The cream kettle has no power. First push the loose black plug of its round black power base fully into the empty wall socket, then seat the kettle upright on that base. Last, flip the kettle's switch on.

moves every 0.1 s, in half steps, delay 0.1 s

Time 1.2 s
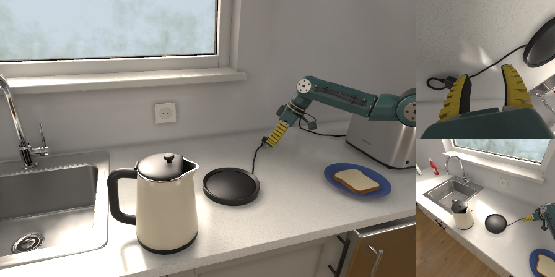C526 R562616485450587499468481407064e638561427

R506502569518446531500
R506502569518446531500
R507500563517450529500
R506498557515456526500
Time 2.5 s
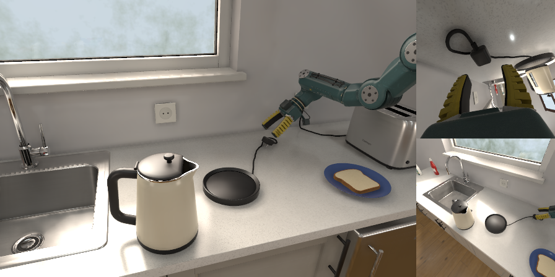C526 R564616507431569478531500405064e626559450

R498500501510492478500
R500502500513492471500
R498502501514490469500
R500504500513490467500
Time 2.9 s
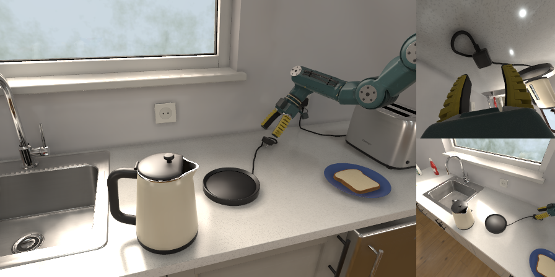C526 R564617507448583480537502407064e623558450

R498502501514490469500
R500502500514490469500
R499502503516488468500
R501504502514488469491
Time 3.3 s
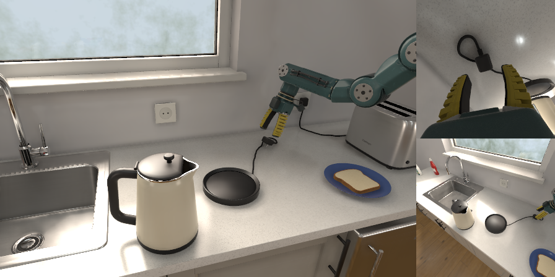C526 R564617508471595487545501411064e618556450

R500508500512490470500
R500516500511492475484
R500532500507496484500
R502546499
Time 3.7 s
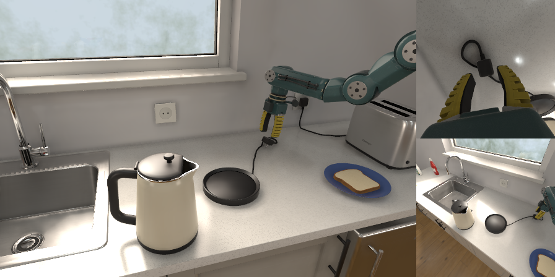C526 R564621508489599493550499414049e613555451

R500540500502500499500
R500526500
R500512500
R500504500
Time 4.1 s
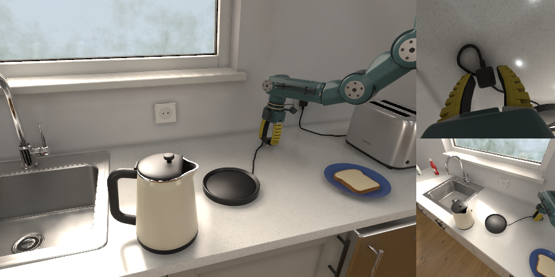C526 R564628508490599493550499414049e612555451

hold
R500500500500500500460
R500500500500500500460
R500500500500500500460
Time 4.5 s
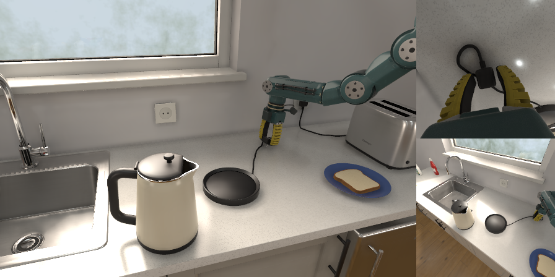C526 R564628508490599494550500414037e612555451

R500500500500500500463
hold
hold
hold
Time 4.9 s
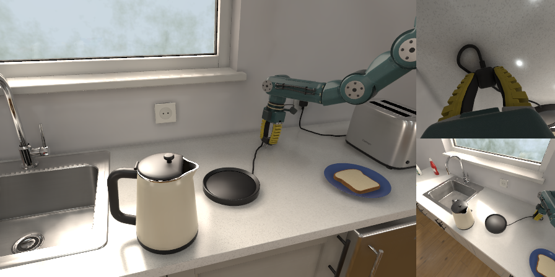C526 R564628508490599494551500414033e612555451

hold
R500496500
R500486500
R498470501
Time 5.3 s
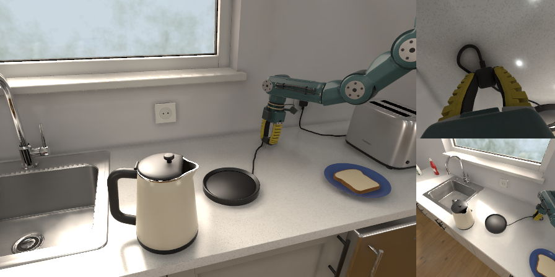C526 R564626508490599494550500414033e612555451

R498460501
R496458500500504504500
R491460501502506511500
R488470503501510518500
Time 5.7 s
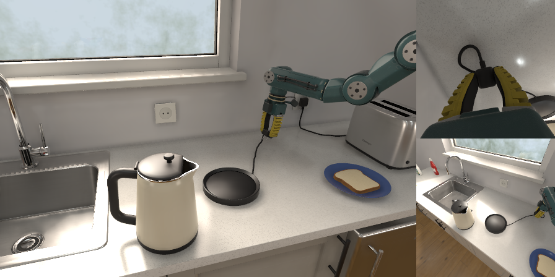C526 R563617508486599495548503412033e614555449

R482478506503512521500
R482484506503512521500
R485490502502510520500
R489492502502508515500
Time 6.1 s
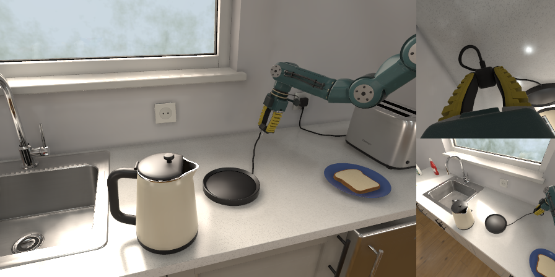C526 R559614509470596499539511409033e618557447

R492494502501504509500
R497498502500502504500
hold
hold
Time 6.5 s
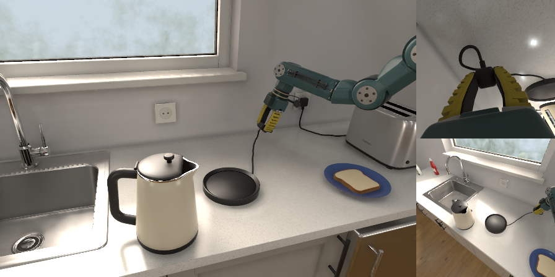C526 R558613509466594500537513408033e619557446

hold
B500503498
B500507494
B500512490
B500517487
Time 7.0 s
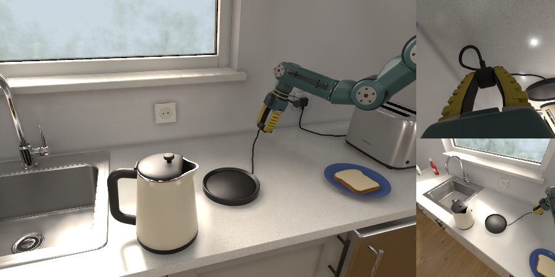C526 R557613509466594500536513407033e617557445

B499522483
B499527479
B499531476
B498535473
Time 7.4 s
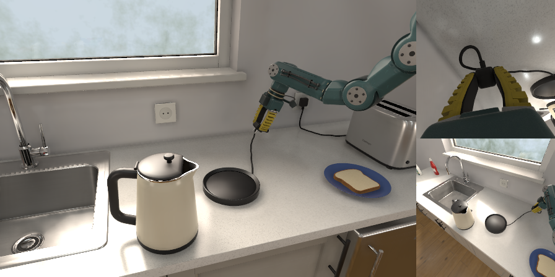C526 R552613511466594502530513406033e607557443

B497540470
B495544467
B494548464
B492552461
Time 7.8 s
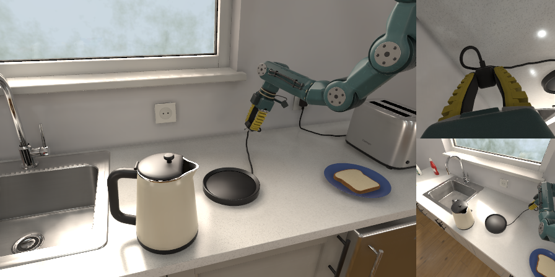C526 R543613512467594506521513403033e590557439

B489555459
B487558457
B485561455
B482564453
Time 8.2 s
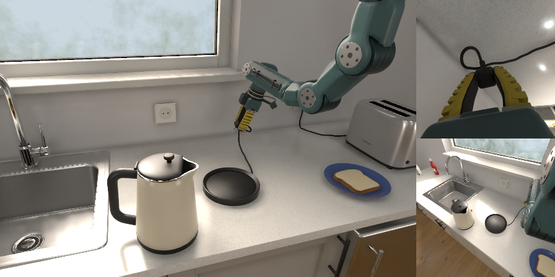C526 R531613512468594510508513401033e568557433

B479565452
B476565451
B473565450
B470565449
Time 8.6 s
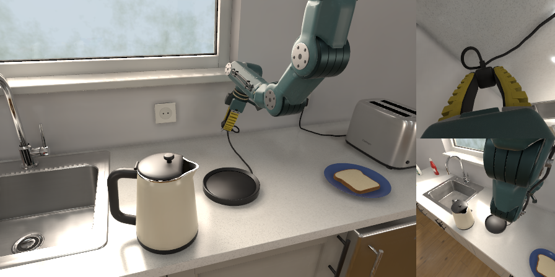C526 R518613510469594515493513401033e542557426

B467565449
B465564449
B462561450
B460558451
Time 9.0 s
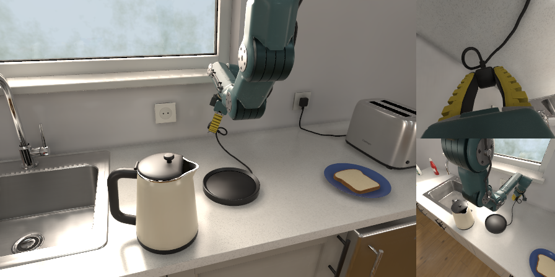C526 R504613505472594519478513403033e515557418

B460556451
B459553452
B458549454
B459545456
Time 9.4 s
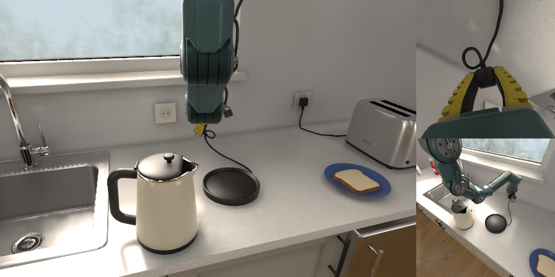C526 R492613498475594523464513408033e490557409

B460541458
B461537460
B462533462
B464530464
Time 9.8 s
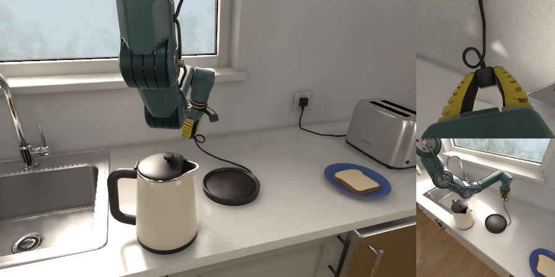C526 R482613490479594526452513413033e470557402

B467526467
B470522471
B473519474
B476516477
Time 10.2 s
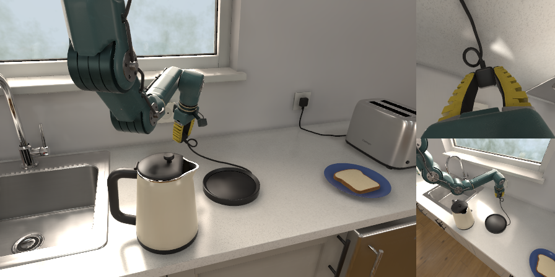C526 R476613483481594528444513418033e456557396

B480513481
B484511485
B487508488
B491505492
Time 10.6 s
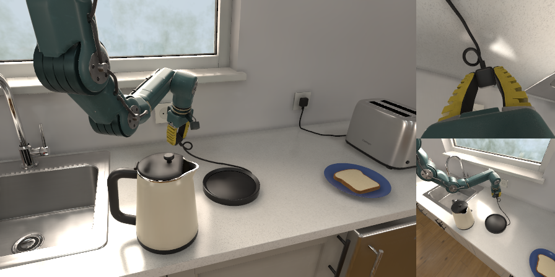C526 R473613479483594529439513422033e449557394

B495503496
R499498503
hold
hold
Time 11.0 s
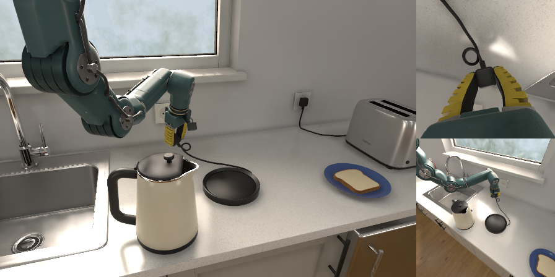C526 R472613477483594529438513422033e447557393

hold
R499498503502502503500
R498494508506504506500
R496490514510508508500
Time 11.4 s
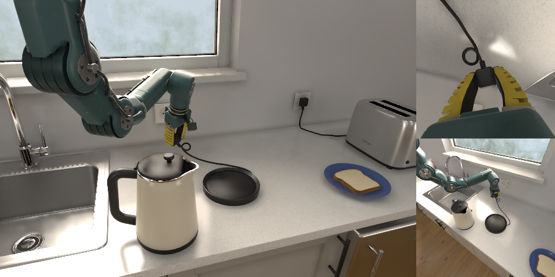C526 R472613478482593531437513423033e448557393

R496486516514512512500
R494482522519514517500
R493482523520516518500
R492480526521516520500
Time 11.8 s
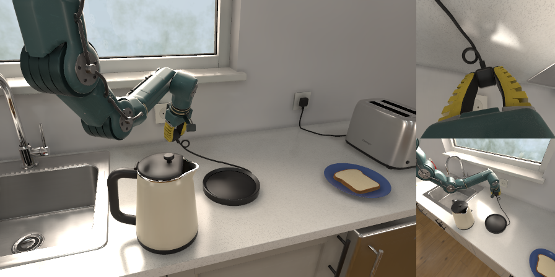C526 R471609482477587543429515431033e448558391

R493480527522516522500
R495480526521516520500
R494480525523516519500
R494480525523518519500
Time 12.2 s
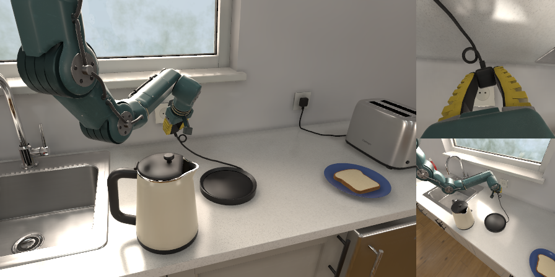C526 R469605488471575560419514443033e448559388

R494480525521518520500
R495478526521516520500
R495478526523516519500
R495480526523516519500
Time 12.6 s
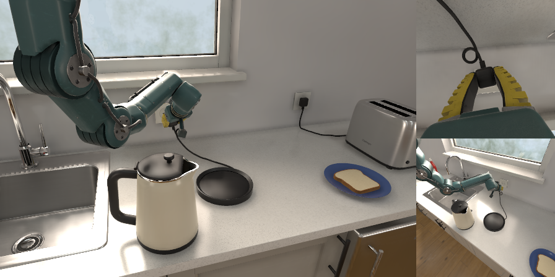C526 R468600494469559575411509456033e447560385

R494482525521516520500
R496482521519516517500
R496484516515512514500
R496488514512508512500
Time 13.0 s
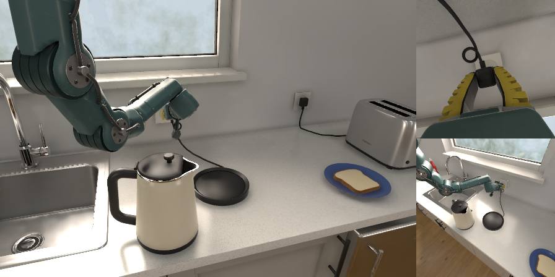C526 R467596499472543586405503468033e446561383

R499492510509506507500
hold
hold
hold
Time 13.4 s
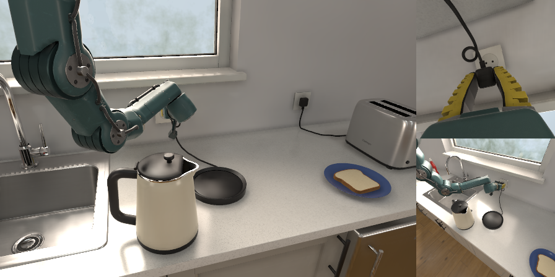C526 R467595501473538589404500471033e446561383

hold
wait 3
R494510506
R487520510
R482530513497500499500
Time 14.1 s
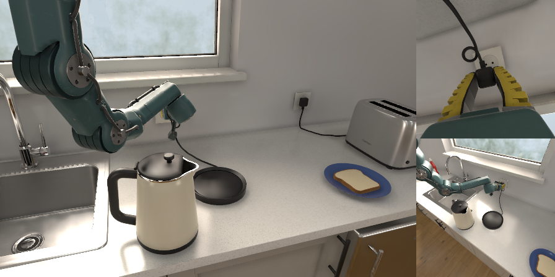C526 R465598502473538589404500471033e446561384

R480532517
R483522522
R489510520
R493502520
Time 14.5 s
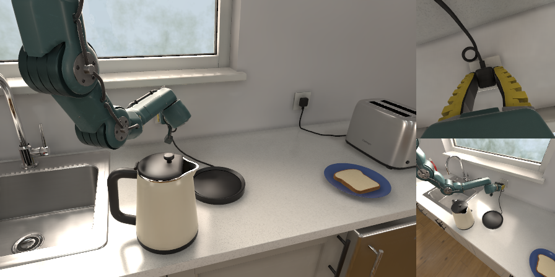C526 R462602506473539588404500471033e446560388

R495500515
R495500512
R496500509
hold
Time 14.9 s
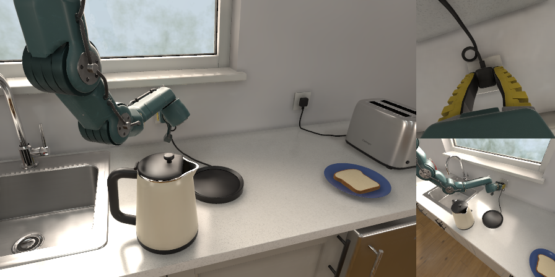C526 R461603508473539588404500471033e447560390

hold
R498498508
R493496520
R490490534
R491486536500500500500
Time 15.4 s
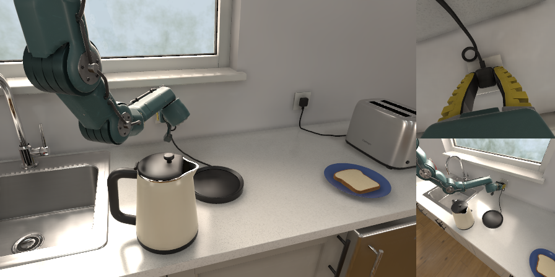C526 R461603510473539588404500471033e447559392

R491482533
R492478537
R491476540
hold
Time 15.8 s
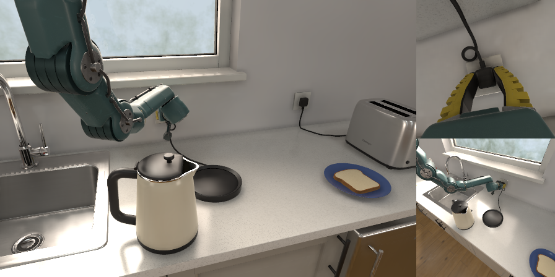C526 R460603511473541587404500471034e447559394

hold
hold
R498492513503500501525
R497490515504500500500
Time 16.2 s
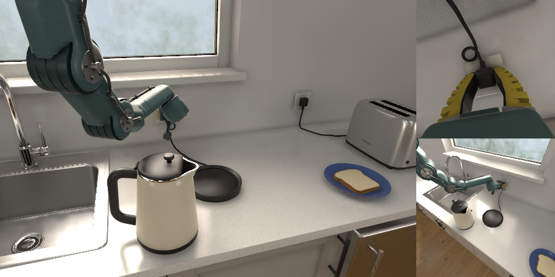C526 R460603511473541587404500471033e447559393

R497494511
R500506493
R504502484
R507494473
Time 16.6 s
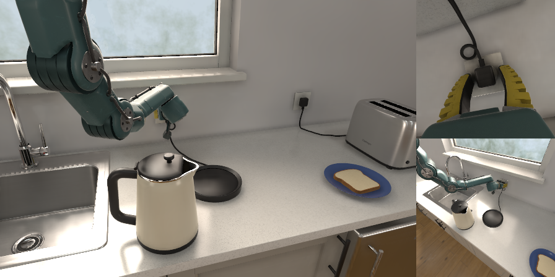C526 R460602511474539588404500471057e447559392

R507486461500498493500
R506482448499494482500
R500480437498490469500
R493478437497488455500
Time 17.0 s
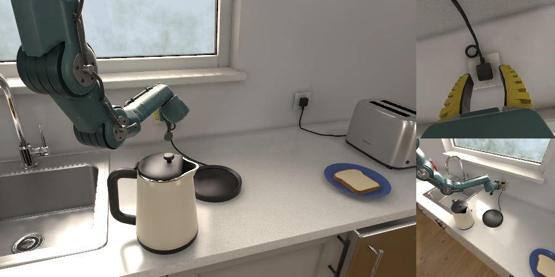C526 R462599502475543587406509468057e444561381

R484482437495486445500
R482484441496482438500
R480486442494480434500
R478486443496482433500
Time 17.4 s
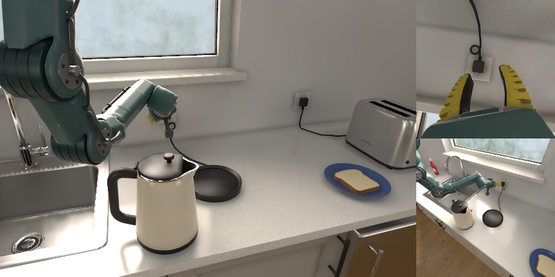C526 R458595488486554583423546457057e440561367

R478486443496482433500
R479486440496482433500
R478484443496482433500
R478486443494482431500
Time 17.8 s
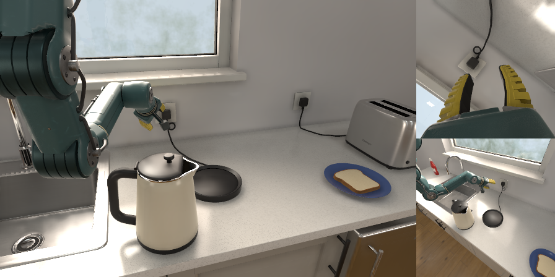C526 R454591475505560580461574446057e442560353

R478484443496480433500
R480486442494480434500
R480484442496482433500
R478484443496482433500
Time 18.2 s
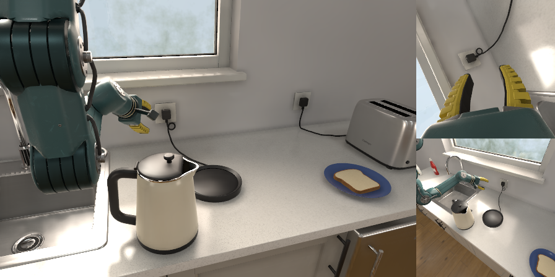C526 R449588462524557579510579440057e450557343

R478486443494480431500
R478484443494480431500
R478484443496482433500
R478484443496482433500
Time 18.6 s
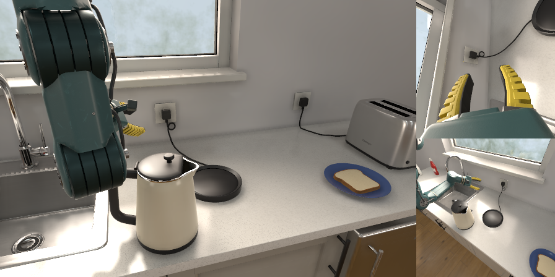C526 R444584449539544581555560442057e463554341

R478484443496482433500
R478484443496482433500
R480486449495484440500
R482488457496488449500
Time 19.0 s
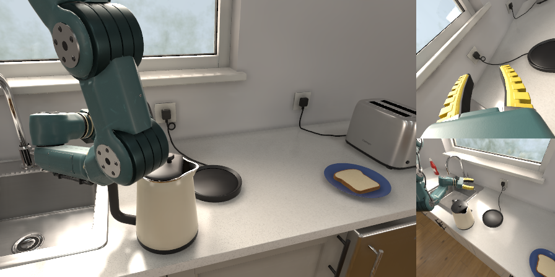C526 R439580436544525586584523450057e476551350

R487492470497492463500
R492496482497494476500
hold
R499500498500500496500
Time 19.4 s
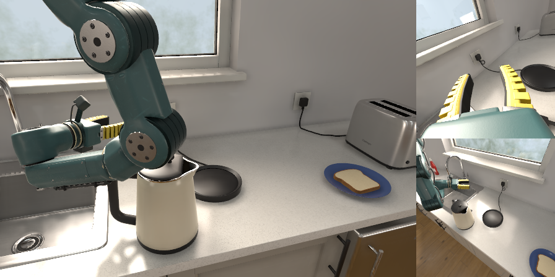C526 R437578430544516588590500456057e479551357

hold
hold
hold
B499501495
B496502487
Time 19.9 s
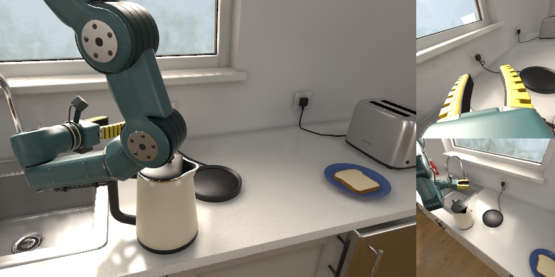C526 R437578430544516588589499455057e479551357

B493504477
B490506468
B487506460
B484507452
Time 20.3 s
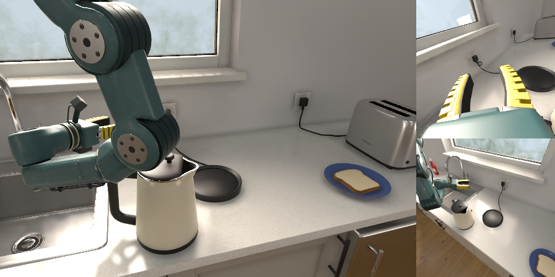C526 R438578429551516584586499448057e473551352

B481509445
B478509439
B475508433
B473508428
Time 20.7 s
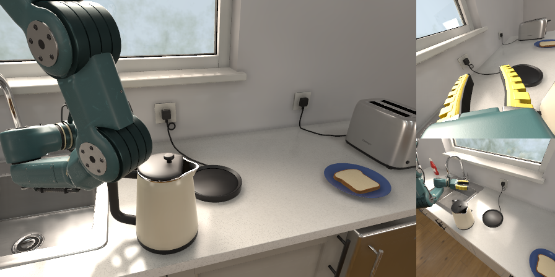C526 R440578425565516574575499434057e460551342

B471507425
B470505423
B469504421
B468502420
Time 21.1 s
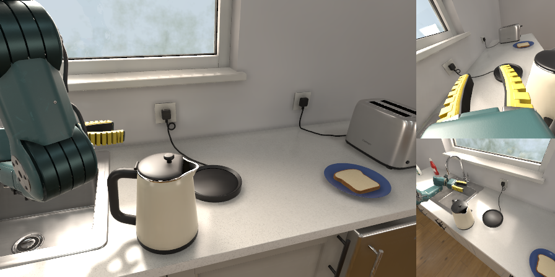C526 R441578416581516557558499418057e441551331

B468499421
B469497424
B471496427
B474495430
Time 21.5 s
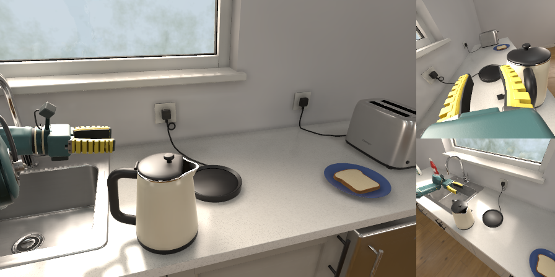C526 R440578404592516536536499407057e420551321

B476494435
B479494442
B482494449
B485494456
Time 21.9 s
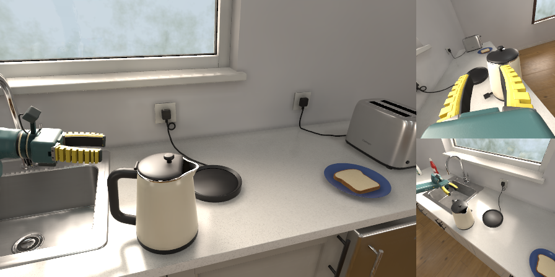C526 R439578393597516517518499402057e404551315

B488494463
B492495472
B495497482
B497499491
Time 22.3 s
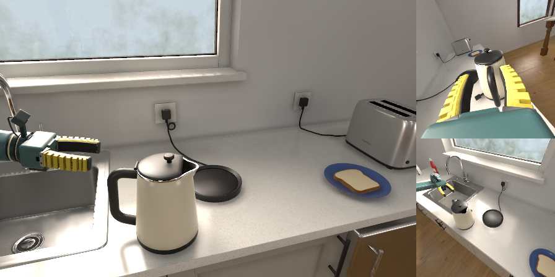C526 R438578386599516507507499400057e396551312

hold
hold
R502500499500500500493
R507506500501500497500
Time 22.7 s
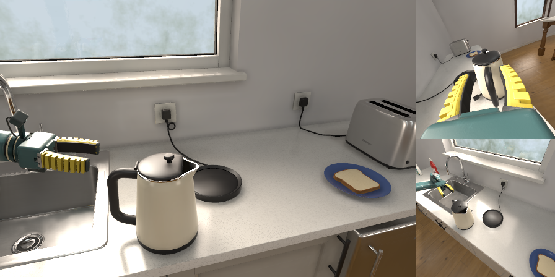C526 R438578385599516506506499400057e395551312

R517514502500500496500
R532526502500500493500
R546534503502500487500
R551538505503500485500
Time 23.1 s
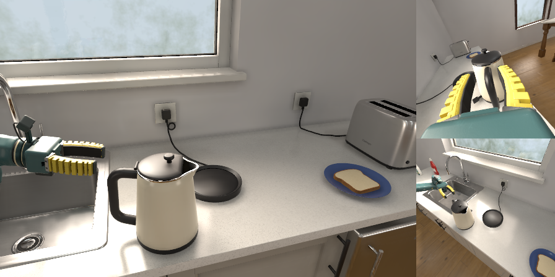C526 R443582386599511506506500400051e384554314

R553540504502500487495
R550536503501500490500
R544530504500498493500
R538520501500498496500
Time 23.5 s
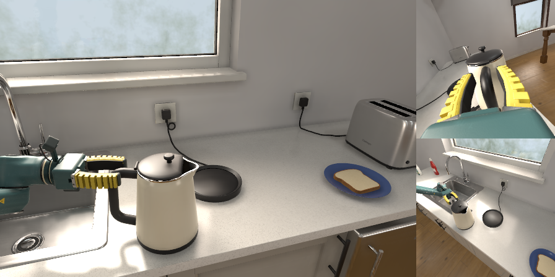C526 R455590387600501505505500400047e371558324

R531510501
R522506501
R513502502
R504500500
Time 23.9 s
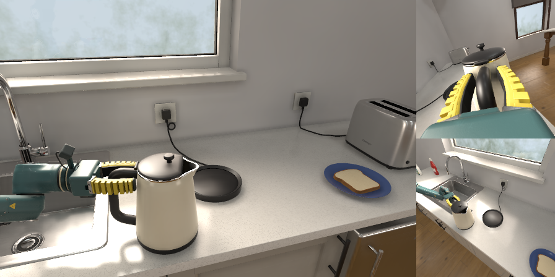C526 R461593387600500505505500400047e368559329

hold
hold
R500500500500500500460
R500500500500500500460
